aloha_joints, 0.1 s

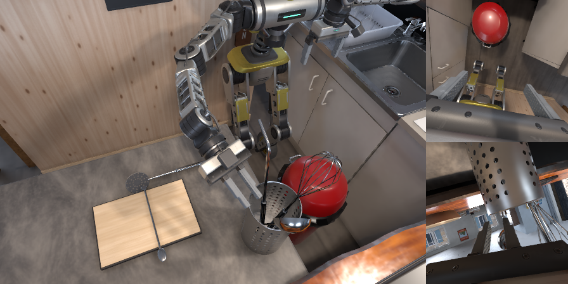R joints 87 51 -72 41 -57 40 138, 716 -459 204, 90 29 -32, -26 96 11, 24. L joints 118 10 -85 94 -61 98 -93, 341 -26 216, 0 0 -100, 0 -100 0, 110. Torso joints 402. Camera 938 -649 759, -56 24 -79, 36 93 3
[2.066, 0.183, -1.477, 1.649, -1.066, 1.702, -1.616, 1.00, 1.523, 0.890, -1.260, 0.709, -0.995, 0.696, 2.405, 0.21, 0.402]

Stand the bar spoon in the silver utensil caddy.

[2.066, 0.183, -1.477, 1.650, -1.066, 1.702, -1.615, 1.00, 1.577, 1.040, -1.324, 0.906, -1.065, 0.713, 2.563, 0.21, 0.402]
